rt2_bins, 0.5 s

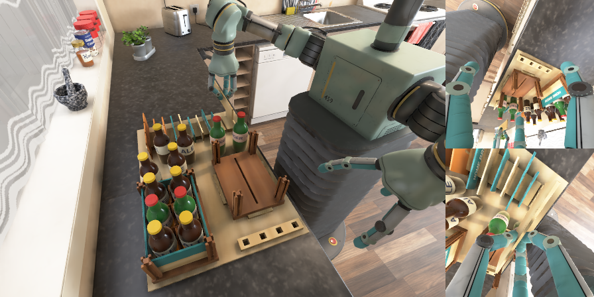R 412 -206 214, 0 -1 -100, -100 8 0, 0, tips 0 -11 146, 6 5 144, -4 4 145. L 339 278 242, 13 -31 -94, 62 76 -16, 142, tips 0 82 147, 71 -41 147, -71 -40 147. Base. Camera 659 373 607, -26 -64 -72, -92 40 -2

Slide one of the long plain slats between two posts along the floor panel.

0 163 216 132 124 129 128 200 128 128 128 128 128 128 128 128 128 128 129 128 128 128 128 0 128 128 128 128 128 128 128 128 128 128 128 128
